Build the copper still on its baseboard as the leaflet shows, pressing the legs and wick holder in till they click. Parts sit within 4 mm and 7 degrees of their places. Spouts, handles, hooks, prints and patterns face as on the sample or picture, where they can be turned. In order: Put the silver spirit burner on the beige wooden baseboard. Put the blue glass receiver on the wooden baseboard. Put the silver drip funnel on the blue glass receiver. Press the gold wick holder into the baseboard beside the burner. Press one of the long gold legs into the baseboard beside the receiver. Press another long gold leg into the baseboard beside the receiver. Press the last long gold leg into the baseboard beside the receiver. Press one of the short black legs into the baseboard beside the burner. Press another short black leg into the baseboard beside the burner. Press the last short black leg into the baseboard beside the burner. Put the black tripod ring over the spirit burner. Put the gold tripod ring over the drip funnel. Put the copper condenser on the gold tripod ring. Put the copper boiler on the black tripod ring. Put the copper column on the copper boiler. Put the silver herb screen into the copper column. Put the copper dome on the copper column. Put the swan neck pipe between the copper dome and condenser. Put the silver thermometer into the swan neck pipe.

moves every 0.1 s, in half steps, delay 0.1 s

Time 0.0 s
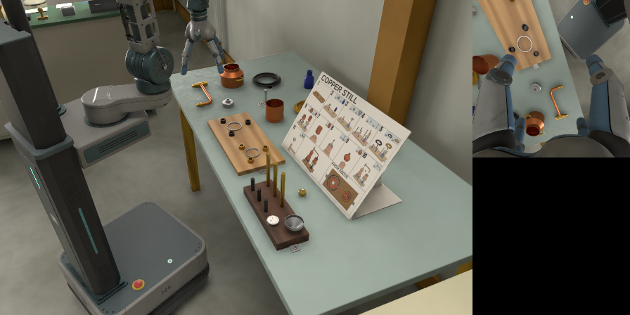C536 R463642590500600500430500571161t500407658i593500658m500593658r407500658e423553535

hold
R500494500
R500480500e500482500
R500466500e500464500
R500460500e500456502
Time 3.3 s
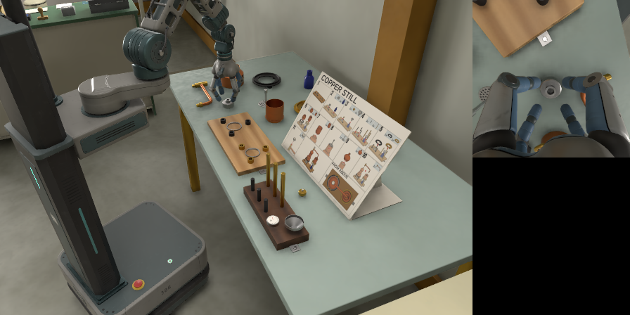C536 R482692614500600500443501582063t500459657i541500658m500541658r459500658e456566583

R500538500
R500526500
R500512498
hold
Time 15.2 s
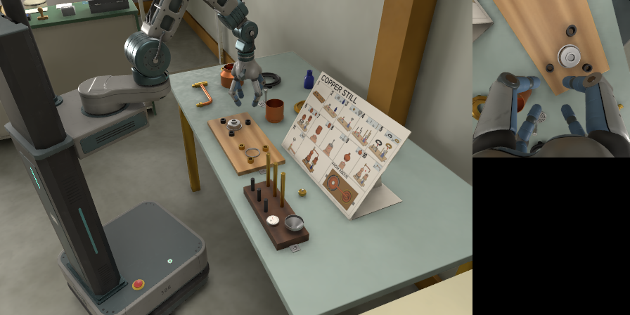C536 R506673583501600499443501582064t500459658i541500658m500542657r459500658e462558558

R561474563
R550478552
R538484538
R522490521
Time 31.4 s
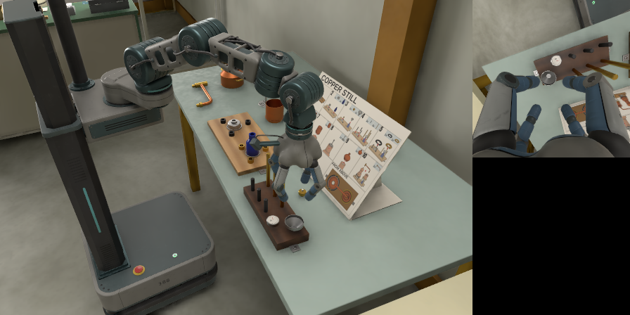C536 R528664432500600501573499568065t500458658i542500658m500542658r457500658e476587479

R504576499498520499500
R502558501498514500500
R502532500500508500500
hold
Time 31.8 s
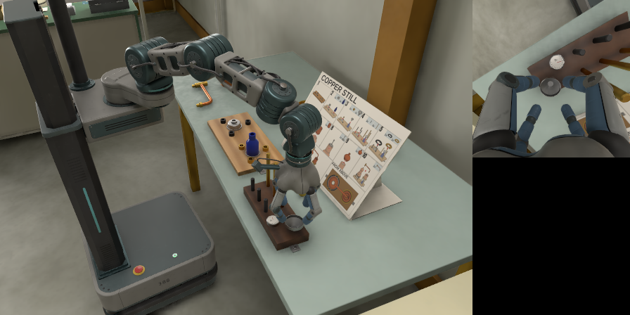C536 R528679431499600501582500558065t500458658i542500658m500542658r457500658e478593478

hold
hold
R498518500
R498534500
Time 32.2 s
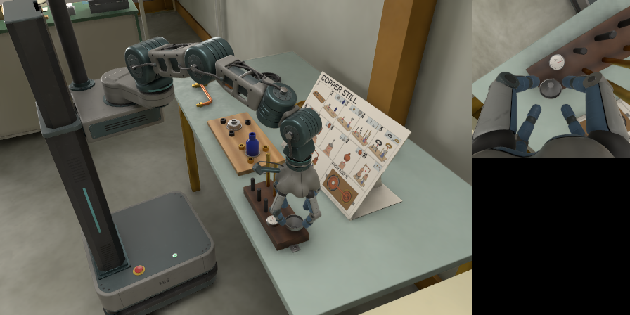C536 R529680431500600501582500557065t500458658i542500658m500542658r457500658e478594478

R500538500
R500530500498500499500
R500516500
R500504500
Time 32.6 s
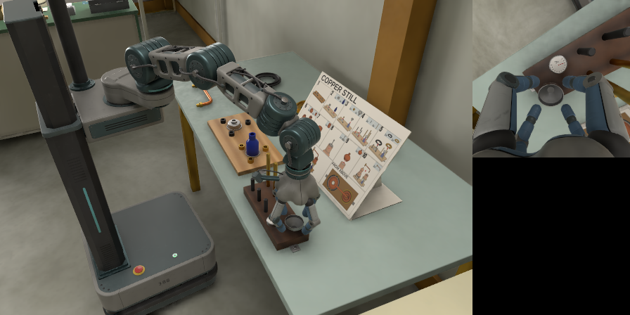C536 R528687431500600500582500557065t500458658i542500658m500542658r457500658e479597478

hold
hold
Rt500505500i494500500m500494500r506500500
hold
Rt500505500m500494500r506500500
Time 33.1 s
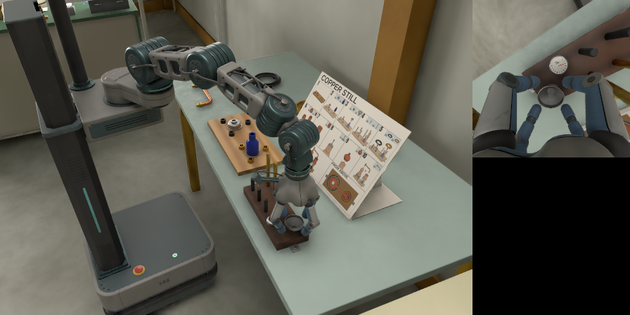C536 R528687431500600500582500557057t500462658i537500658m500538658r462500658e479597478

Rt500505500i494500500m500494500r506500500
Rt500505500i494500500m500494500r506500500
Rt500505500i494500500m500494500r506500500
Rt500505500i494500500m500494500r506500500
